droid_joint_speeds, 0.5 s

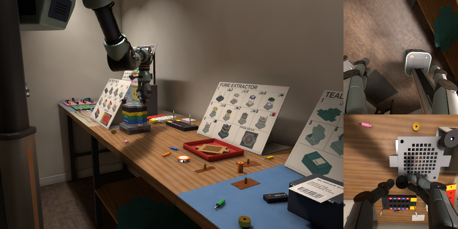R joints 30 6 72 5 -102 -44, 570 -286 179, 0 0 -100, 74 67 0, 27, tips 0 -22 145, 12 21 146, -12 22 146. L joints -5 24 123 27 -115 104, 367 309 222, 0 0 -100, 0 -100 0, 126, tips 0 75 145, 12 -74 147, -12 -74 147. Torso joints 892. Base. Camera -796 -615 350, 97 13 -18, 14 -99 0

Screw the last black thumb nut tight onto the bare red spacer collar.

[0.01, 0.00, -0.02, -0.01, 0.01, -2.14, 0.79, 0.000, 0.000, 0.000, 0.000, 0.000, 0.000, 0.000, 0.000, 0.000, 0.00, 0.00, 0.00, 0.00, 0.00, 0.00, 0.00, 0.000, 0.000, 0.000, 0.000, 0.000, 0.000, 0.000, 0.000, 0.000, 0.000, 0.000, 0.000, 0.000]
